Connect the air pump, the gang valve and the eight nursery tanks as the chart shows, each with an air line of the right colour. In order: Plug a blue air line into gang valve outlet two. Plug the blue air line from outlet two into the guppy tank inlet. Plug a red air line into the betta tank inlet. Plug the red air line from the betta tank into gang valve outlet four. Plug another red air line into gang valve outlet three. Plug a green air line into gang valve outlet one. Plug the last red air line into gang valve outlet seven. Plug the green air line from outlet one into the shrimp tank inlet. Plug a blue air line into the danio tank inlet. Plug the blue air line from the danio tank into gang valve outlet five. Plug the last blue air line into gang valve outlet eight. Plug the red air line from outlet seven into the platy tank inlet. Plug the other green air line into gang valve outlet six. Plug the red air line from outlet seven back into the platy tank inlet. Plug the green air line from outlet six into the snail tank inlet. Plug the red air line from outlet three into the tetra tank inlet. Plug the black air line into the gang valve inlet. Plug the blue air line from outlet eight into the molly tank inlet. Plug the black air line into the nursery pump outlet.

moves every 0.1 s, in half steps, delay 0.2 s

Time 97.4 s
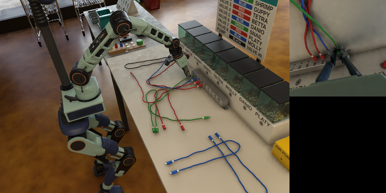C539 R548720568537592512469501595014e460605525

R516498506
R519498506
R522498507
R525498507
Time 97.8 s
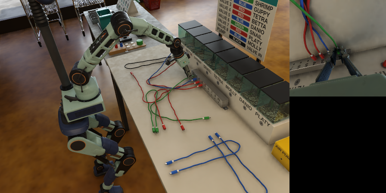C539 R549720569536593511469501595014e461606525

R522498507
R526496509
R529496509
R502502499502500496500
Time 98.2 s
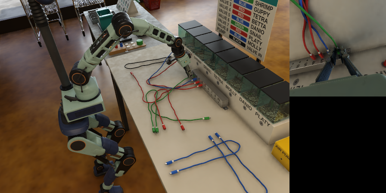C539 R551720569534593511469501595014e462608526

hold
R499500498
hold
hold
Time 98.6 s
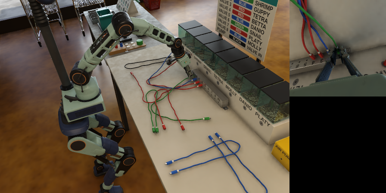C539 R551720569536593512468500595014e462607525

hold
hold
R500498500500500497500
R500498500500500497510
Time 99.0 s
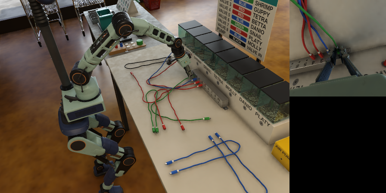C539 R551720569536593512469500595014e462607526

R500498500499500498508
R500500500500500500500
hold
R497498500
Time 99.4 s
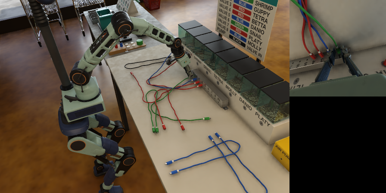C539 R551720569537592511469501595022e461607526

R489482495
R480460485500504500508
R470436458500516500500
R463426431501528502500
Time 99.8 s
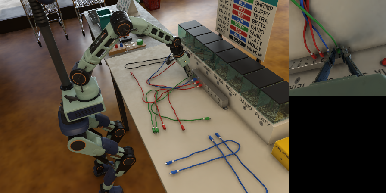C539 R549717568537592512469501595022e460605525

R465432410500538503500
R471446400500544503500
R475458395500550503500
R475470390500554503500
